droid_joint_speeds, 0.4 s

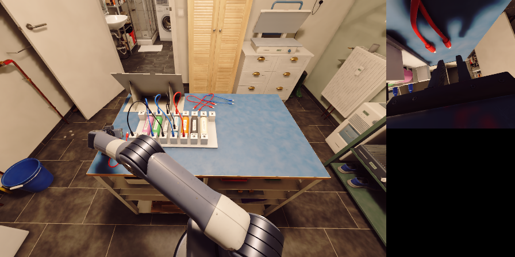R joints -59 76 32 -52 47 77, 569 593 56, 76 14 -64, -19 98 -1, 25. Torso joints 517. Base. Camera 20 157 691, 68 1 -74, 2 -100 0

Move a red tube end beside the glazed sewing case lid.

[0.00, 0.04, -0.03, 0.00, 0.01, 0.04, 0.78, 0.000, 0.000, 0.000, 0.000]
